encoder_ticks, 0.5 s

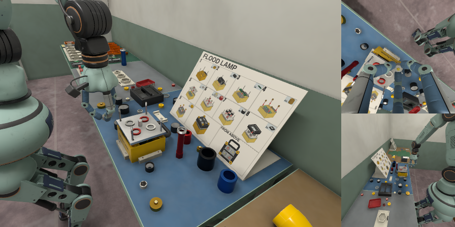R joints 55 12 122 12 41 -162, 213 -316 153, 0 1 -100, -15 99 1, 15, tips 0 -14 146, 13 7 146, -16 9 146. Torso joints 255. Base. Camera 124 -801 459, 46 71 -53, 85 -52 5
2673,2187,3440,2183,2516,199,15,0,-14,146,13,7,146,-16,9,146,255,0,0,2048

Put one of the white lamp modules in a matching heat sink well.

2672,2186,3441,2182,2515,200,0,0,-9,143,5,3,142,-8,5,142,255,0,19,2048
